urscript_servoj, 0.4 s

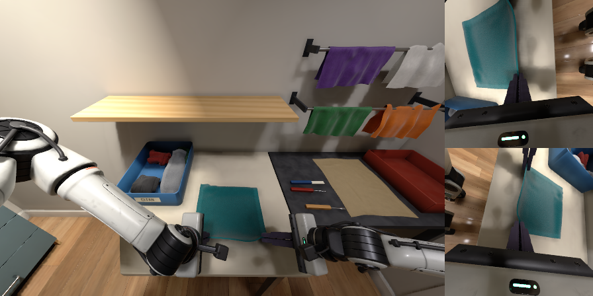R joints 64 71 -104 132 39 -32 164, 363 -147 39, 36 51 -78, 91 -1 42, 3. L joints 94 21 -128 130 -141 66 35, 364 56 40, 42 -14 -90, -91 1 -42, 3. Torso joints 394. Base. Head 0 38. Camera 156 0 576, 79 0 -61, 0 -100 0
servoj([1.1154, 1.2419, -1.8182, 2.3042, 0.6793, -0.5544, 2.8605]) # right
rq_move(250) # right
servoj([1.6389, 0.3585, -2.2257, 2.2711, -2.4586, 1.1540, 0.6121]) # left
rq_move(249) # left
set_torso([0.394])
set_base([0.000, 0.000, 0.0000])
set_head([-0.0020, 0.6590])

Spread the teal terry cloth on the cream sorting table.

servoj([1.0329, 1.2656, -1.7835, 2.3364, 0.6116, -0.5616, 2.8877]) # right
rq_move(252) # right
servoj([1.6114, 0.3482, -2.2341, 2.3029, -2.4862, 1.1843, 0.6467]) # left
rq_move(252) # left
